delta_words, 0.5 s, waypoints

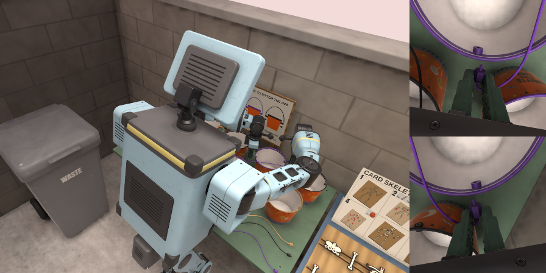R 518 945 954, 2 100 -1, 19 0 98, 13. L 298 946 995, -1 100 -1, -19 -1 -98, 12. Base. Camera 1081, 3 64 77, 100 -5 0

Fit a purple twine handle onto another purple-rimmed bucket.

R down 9 away 1 close 12 L right 1 down 9 close 12 B500500500
